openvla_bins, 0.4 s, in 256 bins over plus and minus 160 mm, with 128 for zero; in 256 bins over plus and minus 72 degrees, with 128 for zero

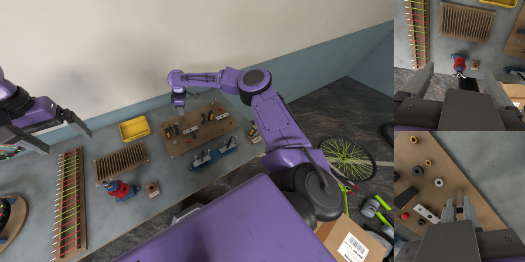R -87 -111 758, 0 58 81, 2 -81 58, 18. L -357 26 359, 0 58 82, 89 -37 26, 94. Base. Head -27 55. Camera 620, 0 -58 -82

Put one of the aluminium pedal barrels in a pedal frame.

143 130 65 128 120 117 30 128 128 128 128 128 128 255 128 128 128 128 128
